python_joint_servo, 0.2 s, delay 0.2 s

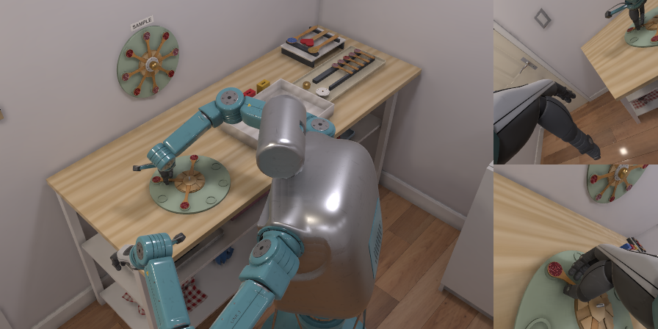R joints 108 16 -109 78 71 -99 136, 609 -177 826, 2 0 -100, 28 -96 0, 20, tips 15 29 125, 24 64 125, 7 64 126. L joints 65 77 -28 132 79 -82 35, 457 305 972, 0 0 -100, -97 26 0, 96, tips 15 12 123, 21 -106 124, 4 -106 125. Torso joints 188. Base. Camera -88 978 2120, 24 -69 -68, -95 -31 -2
right.servo_j([1.882, 0.287, -1.900, 1.364, 1.233, -1.734, 2.371])
right.gripper.move(0.020)
right.move_thumb(0.015, 0.029, 0.125)
right.move_index(0.024, 0.064, 0.125)
right.move_middle(0.007, 0.064, 0.126)
left.servo_j([1.136, 1.352, -0.493, 2.310, 1.375, -1.440, 0.608])
left.gripper.move(0.096)
left.move_thumb(0.015, 0.012, 0.123)
left.move_index(0.021, -0.106, 0.124)
left.move_middle(0.004, -0.106, 0.125)
torso.move(0.188)
base.move(0.000, 0.000, 0.000)

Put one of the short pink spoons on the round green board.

right.servo_j([2.005, 0.316, -1.879, 1.388, 1.312, -1.803, 2.303])
right.gripper.move(0.032)
right.move_thumb(0.015, 0.024, 0.125)
right.move_index(0.024, 0.070, 0.126)
right.move_middle(0.006, 0.070, 0.126)
